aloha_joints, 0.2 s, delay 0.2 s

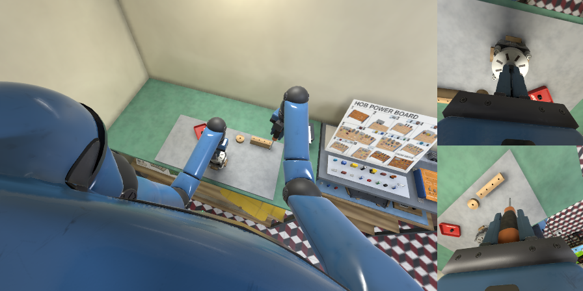R joints -21 36 73 0 -109 -140, 600 -19 241, -1 0 -100, -34 -94 0, 30. L joints 0 4 97 0 -101 6, 464 213 109, 0 0 -100, -10 100 0, 7. Torso joints 803. Base. Head 25 60. Camera 91 29 912, 45 21 -87, 43 -90 0
[-0.007, 0.076, 1.689, -0.001, -1.762, 0.102, 0.08, -0.360, 0.633, 1.268, 0.001, -1.907, -2.439, 0.32, 0.803, 0.000, 0.000, 0.000, 0.441, 1.053]

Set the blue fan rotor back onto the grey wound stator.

[-0.008, 0.074, 1.671, -0.001, -1.741, 0.103, 0.00, -0.360, 0.632, 1.271, 0.001, -1.909, -2.439, 0.26, 0.803, 0.000, 0.000, 0.000, 0.438, 1.053]
